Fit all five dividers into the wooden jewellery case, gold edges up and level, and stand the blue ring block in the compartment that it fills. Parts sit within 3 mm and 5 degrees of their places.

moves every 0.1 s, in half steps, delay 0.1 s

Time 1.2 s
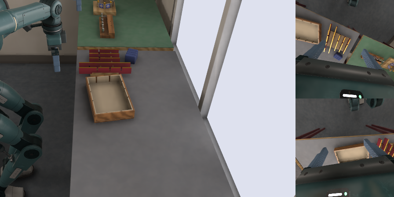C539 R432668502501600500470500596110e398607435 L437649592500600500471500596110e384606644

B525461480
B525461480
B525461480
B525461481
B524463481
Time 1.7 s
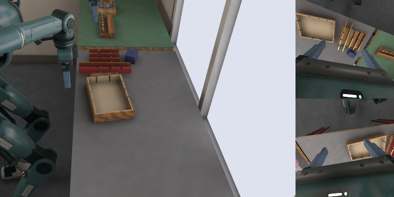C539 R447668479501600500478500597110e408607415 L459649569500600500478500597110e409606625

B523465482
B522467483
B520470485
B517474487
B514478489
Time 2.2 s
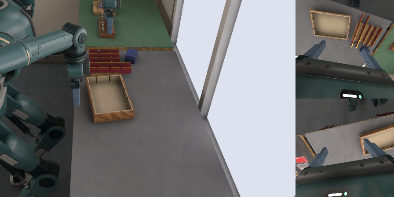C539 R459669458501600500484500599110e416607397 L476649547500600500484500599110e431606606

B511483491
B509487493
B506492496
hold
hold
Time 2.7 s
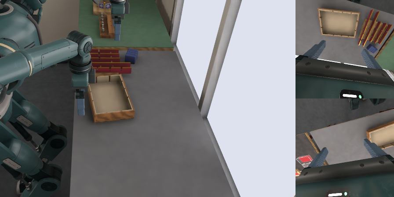C539 R464669448501600500487500599110e419607388 L484649536500600500487500599110e440606596

hold
L497510507500500500460
L494526515500500500460
L488548530500500500460
L484568543500500500460
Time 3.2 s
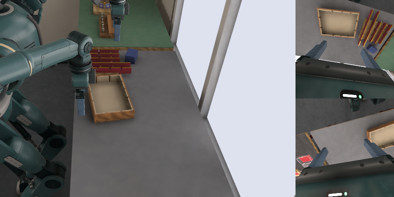C539 R464669448501600500487500599110e419607388 L484651538500600500487500599100e440607598

L480588556500500500460
L477602562500500500460e476544564
L474610567500498500460e471546563
L474608567502498502463e471548559
L474608567e470552555
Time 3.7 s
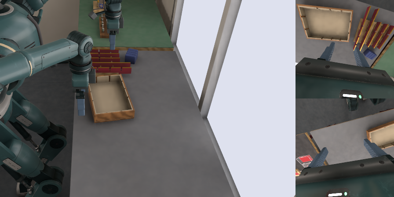C539 R464668448501600500487500599110e420607388 L479674552501600500486500599055e435618613

L474608567e466550552
L475604563
L478596556
L484582543
L488564530
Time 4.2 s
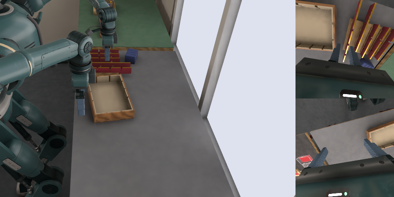C539 R464668448501600500487500599110e420607388 L472702569500600501486499599027e427631626

L494540515
L499520504
hold
hold
hold
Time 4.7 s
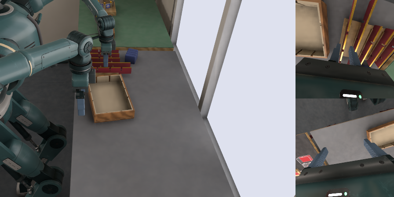C539 R464668448501600500487500599110e420607388 L471711573500600501486499599027e425636628

hold
hold
hold
L502500500
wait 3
L500510500
L502522500
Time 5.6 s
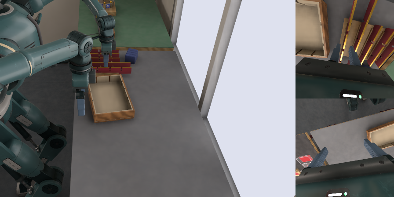C539 R464668448501600500487500599110e420607388 L471711573500600501486499599027e425636628

L502536500
L500542500500500498500e509512495
L498536500
L500524500
L500512500
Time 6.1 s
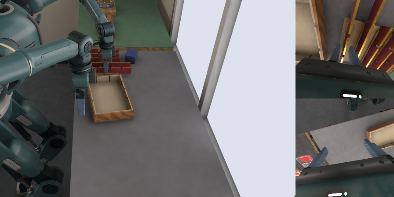C539 R464668448501600500487500599110e420606388 L471720573500600501486499599027e427638627

hold
L500500500
hold
L500500500500500500474
hold
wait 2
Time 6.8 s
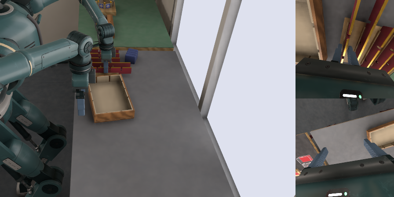C539 R464668448501600500487500599110e420606388 L471721573501600501486499599014e427639627

hold
hold
L500498500
L500490500
L502478500
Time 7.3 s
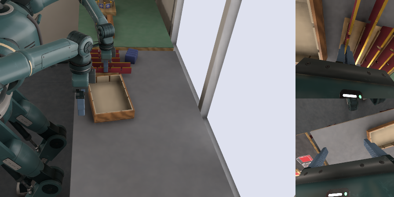C539 R464668448501600500487500599110e420606388 L471721573501600501486499599004e427639627

L502458500
L500440498500498500500
L499436492500492500500
L499446482500482500500
L501466465500468500500
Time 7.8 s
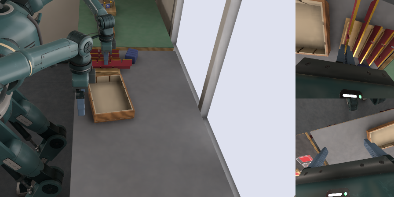C539 R464668448501600500487500599110e420606388 L471708572501600501482499598004e425635628

L502484449500454500500e532484473
L502494435500440500500e543480461
L501498429500430498500
L501500425500426498500
L500500423500426498500
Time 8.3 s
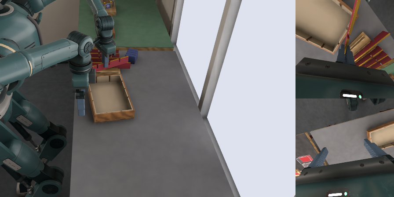C539 R464669448501600500487500599110e420607388 L472705557501600502437499578004e434630620

L502500423500426498500
L502500423502426498500
L500500423502426500500e544488430
L500500423500426500500e539484427
L501500427500428500500e534490432
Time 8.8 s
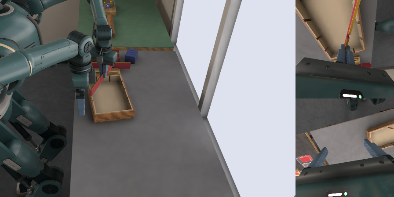C539 R464668448501600500487500599110e419607388 L472705536500600504403499523004e446628604

L500500433502432500500
L500502445502446500500
L500506460500462498500
L499512478500478500500
L498516490500490500500
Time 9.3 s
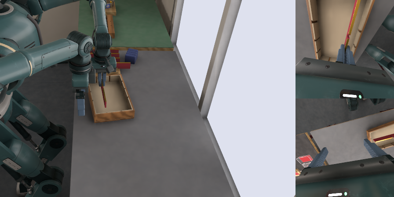C539 R464669448501600500487500599110e420606388 L472706522499600504403500475004e453627589

L500516498
L500512500
hold
hold
hold
L498504502
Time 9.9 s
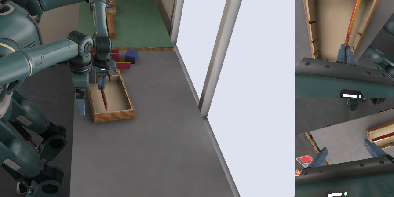C539 R464668448501600500487500599110e420606388 L471709521499600504404500473004e454629587

L496506503502500500500
L496510503
L498512500
L500514500
L502512500
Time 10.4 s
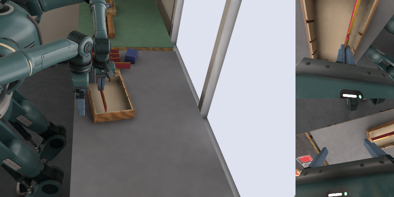C539 R464668448501600500487500599110e420606388 L471711522499600505404500473004e454629587

L502510498
L501510494498498500500
L501512496496498499500
L502516498494500499500
L500522500494500499500
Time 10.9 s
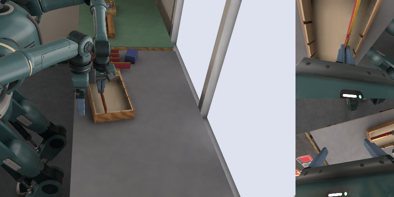C539 R464668449501600500487500599110e420606388 L471714521499600503404500472004e454631587

L500526502496500499500
L500528502498500498500
L500524502
L500520502
L500516500
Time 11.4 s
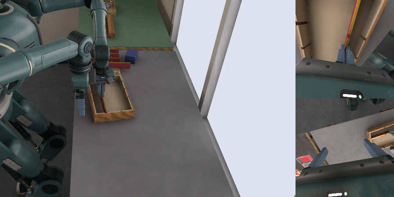C539 R464668448501600500487500599110e420606388 L471720522500600501404500472004e455635588

hold
L500502500
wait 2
L500502500500500500522
L500498500
L500488500
